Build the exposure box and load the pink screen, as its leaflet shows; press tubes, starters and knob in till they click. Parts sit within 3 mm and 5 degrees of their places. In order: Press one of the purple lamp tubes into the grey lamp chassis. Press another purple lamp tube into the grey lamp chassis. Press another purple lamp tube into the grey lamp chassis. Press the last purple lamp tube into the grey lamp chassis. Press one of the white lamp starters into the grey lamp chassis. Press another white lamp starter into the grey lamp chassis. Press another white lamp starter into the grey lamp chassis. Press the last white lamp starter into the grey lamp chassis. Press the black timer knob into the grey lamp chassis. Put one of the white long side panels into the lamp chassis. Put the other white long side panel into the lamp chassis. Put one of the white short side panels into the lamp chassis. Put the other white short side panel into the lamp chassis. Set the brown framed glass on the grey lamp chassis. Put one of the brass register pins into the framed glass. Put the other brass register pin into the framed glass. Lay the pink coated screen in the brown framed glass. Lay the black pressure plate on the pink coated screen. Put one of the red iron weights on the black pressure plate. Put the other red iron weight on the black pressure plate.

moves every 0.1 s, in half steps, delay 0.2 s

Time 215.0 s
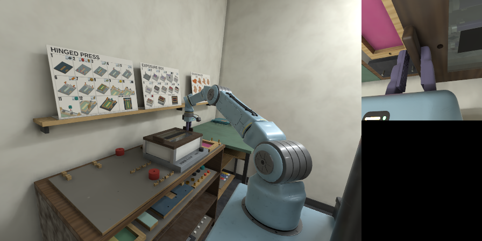C513 R517578524498600500442499418020e548513449

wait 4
R501500503
hold
hold
R500496500
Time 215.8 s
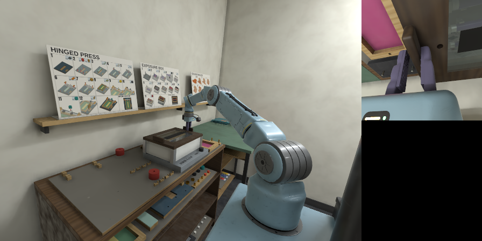C513 R517578524498600500442499418020e548514449

R501492498
R502480492
R501470487
R501460487
R500456488
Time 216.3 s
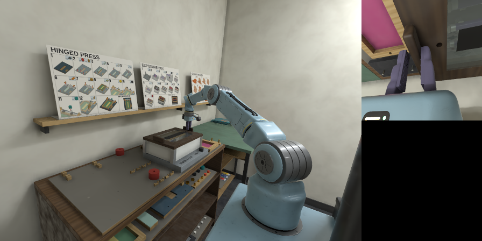C513 R517575523498600500442499418020e548510448

R500464491
R500476496
R501488498
R500492500
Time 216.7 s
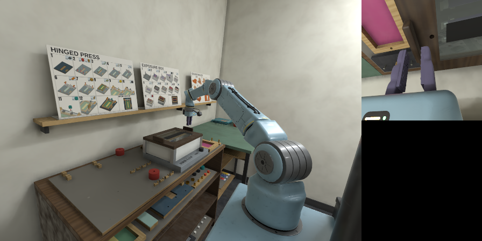C513 R518567520498600500442499418020e549505446

hold
hold
hold
hold
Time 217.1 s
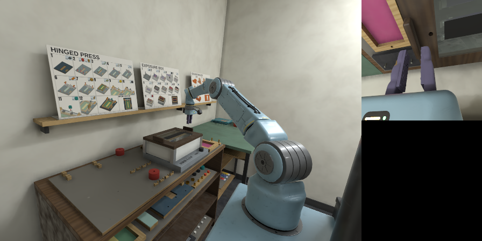C513 R518565520498600500442499418020e549505445

B500498500
B500490500
B499479500
B499467500
B500457501
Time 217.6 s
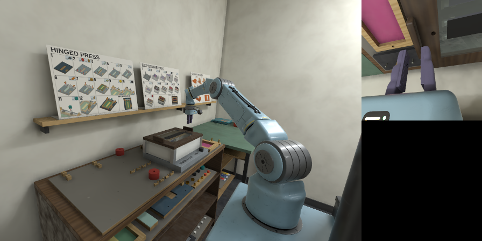C513 R520565524498600500442499418020e551505449

B500449501
B500443501
B499440501
B499438501
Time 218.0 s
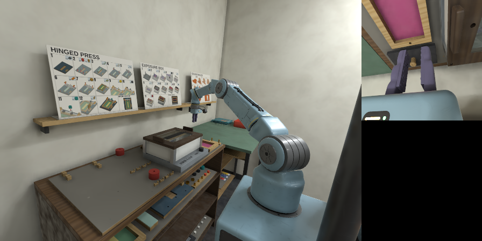C513 R532565541498600500442499418020e563505467

B500437501
B499439501
B499444500
B500452500
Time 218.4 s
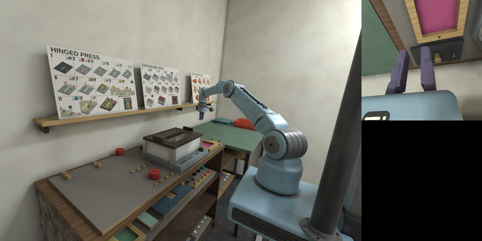C513 R547565564498600500443499418020e579505489

B500460501
B499469501
B499478500
B500489500
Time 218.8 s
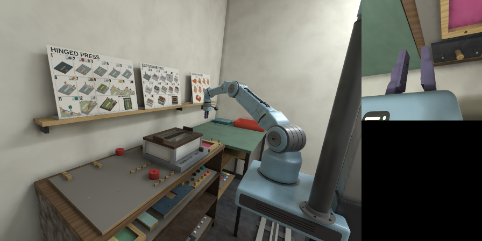C513 R557565579498600500443499418020e589505504

hold
hold
hold
R502502501
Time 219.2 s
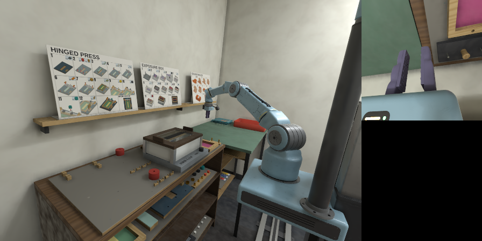C513 R559565581498600500443499418020e590505506

hold
hold
R509510489
R518522476
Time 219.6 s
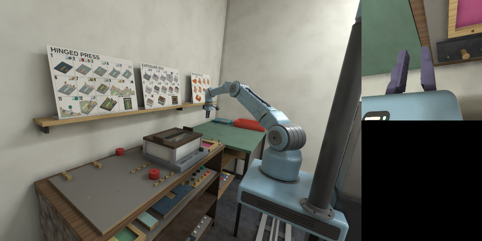C513 R559565581498600500443499418020e591505506

R532536458
R540550444501500498495
R550558434
R554564427
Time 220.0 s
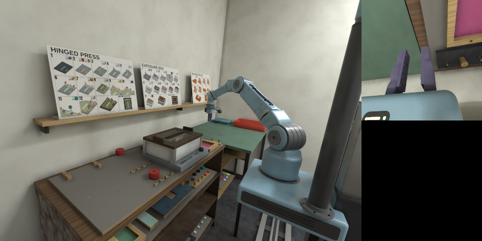C513 R565573573499600500443500418020e596495502

R554564427498500499500
R550558431
R539546446
R526528466
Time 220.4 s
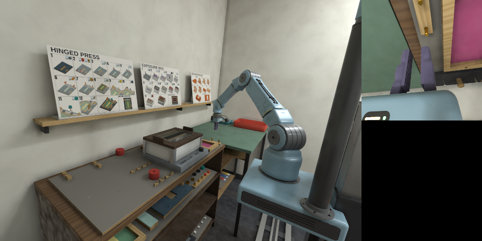C513 R577587557499600500443500418015e603487498

R512516482
R505506491501500498500
hold
R500500500
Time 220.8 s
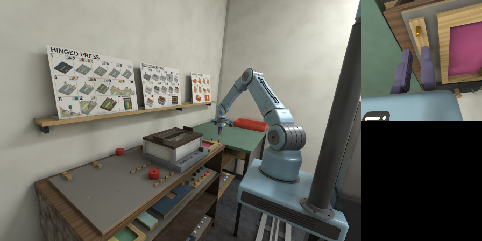C513 R581592552500600500443500418015e604486497

hold
hold
R500514500
R500528500
R500542500498500499500
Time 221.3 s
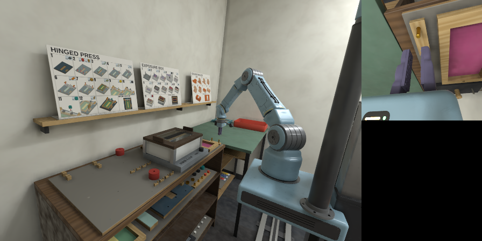C513 R581592552500600501443500418015e604487497

R500548500
R499546502
R501536503
R503522504
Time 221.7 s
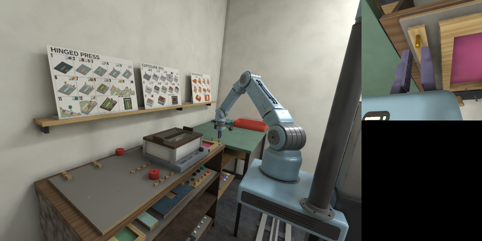C513 R581601552500600500443500418015e602492502

R503510502
R502502501
hold
R500500500500500500485
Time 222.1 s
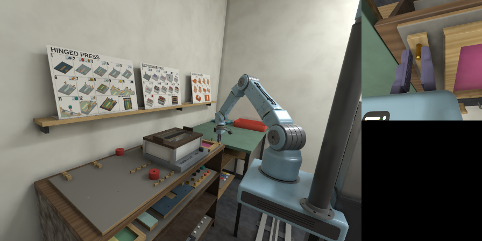C513 R581605553500600500443500418015e602494503

hold
hold
hold
hold
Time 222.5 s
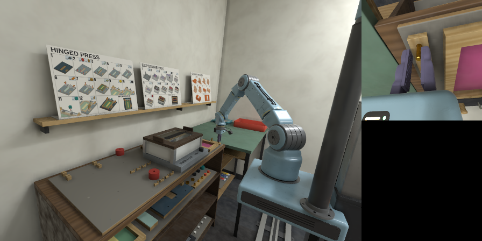C513 R581605553500600500443500418015e602494503

hold
hold
hold
hold
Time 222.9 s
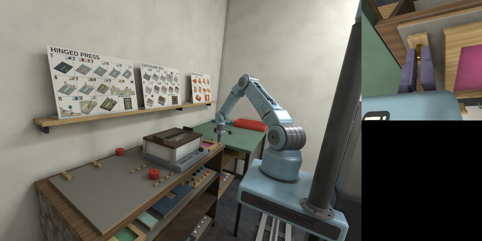C513 R581605553500600500443500418006e602494503

hold
R500492500
R500482500
R500470500
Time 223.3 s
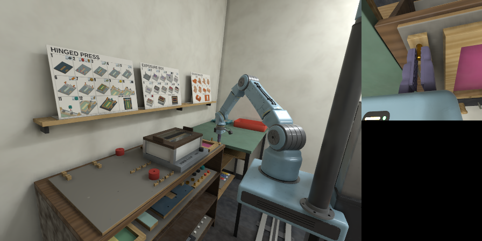C513 R581605553500600500443500418006e602494503

R495460497
R478452486
R461448471
R441448454
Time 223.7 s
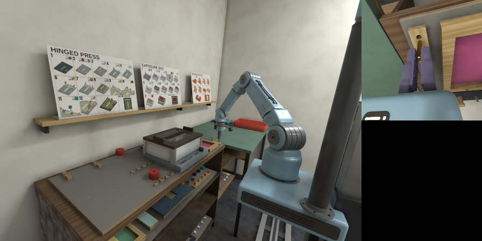C513 R580596552500600500443500418006e602489499

R425448442
R416448437
R414450436
R416450437
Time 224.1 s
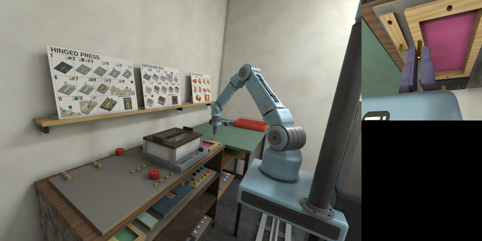C513 R564585539500600500443500418006e595479488

R415450434
R415450434
R413450433e474478456
R413458433
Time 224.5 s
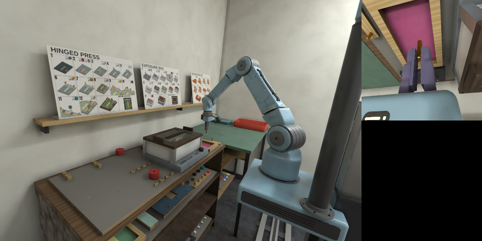C513 R546574525500600500443500418006e587473477

R413468433
R409482429
R411492425
R409496424
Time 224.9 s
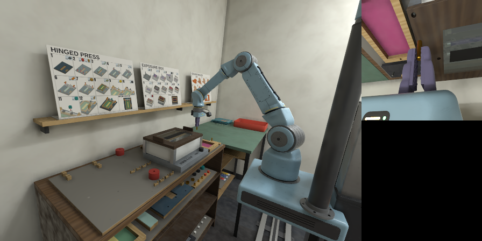C513 R527567510500600500443500418006e579471468

R409498424
R409498424
R411500425
R411502425
